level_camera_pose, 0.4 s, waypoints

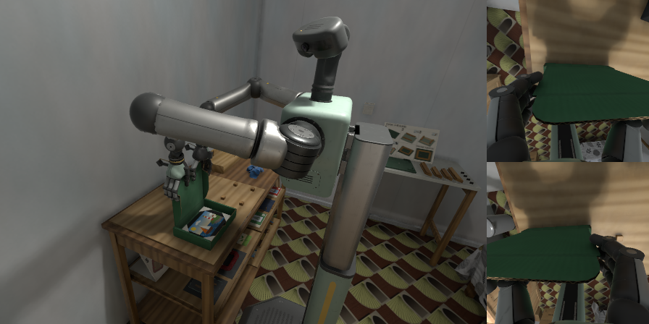R -182 563 1010, -11 99 -10, 40 13 91, 74, tips 0 -41 145, 23 42 147, 0 51 146, -23 51 147. L -239 565 876, 0 99 15, 40 -13 91, 83, tips 0 48 145, 23 -47 147, 0 -53 146, -23 -50 146. Base. Camera 798, 3 43 90, 100 -6 0
R455641502489599490540513591074t500500500i500500500m500500500r500500500 L440641469500599515540487591083t500500500i500500500m500500500r500500500 B500500500

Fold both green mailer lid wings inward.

R454640502488599491539513591074t500494500i500503500m500494500r500499500 L440641469499599515540487591061t500488500i500507500m500512500r500507501 B500499500
